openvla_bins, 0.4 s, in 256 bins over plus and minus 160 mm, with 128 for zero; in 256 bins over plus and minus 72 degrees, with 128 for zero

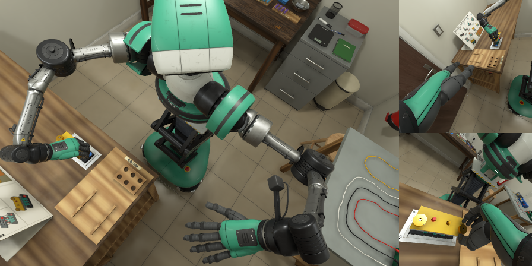R -487 77 814, -12 41 91, 81 -49 33, 28, tips 15 25 124, 21 68 125, 4 68 125, -12 69 122, -28 71 110. L 71 234 543, -10 21 97, 97 -19 14, 49, tips 69 -87 87, 34 -146 93, 6 -157 98, -23 -147 95, -49 -123 82. Base. Camera 1798, 14 -39 -91

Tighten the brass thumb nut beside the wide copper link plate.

128 128 127 138 96 55 75 128 128 128 128 128 128 128 128 128 128 128 128 128 128 128 128 128 128 128 128 128 131 128 128 128 128 128 128 128 128 128 128 128 128 128 128 128 128 128 128
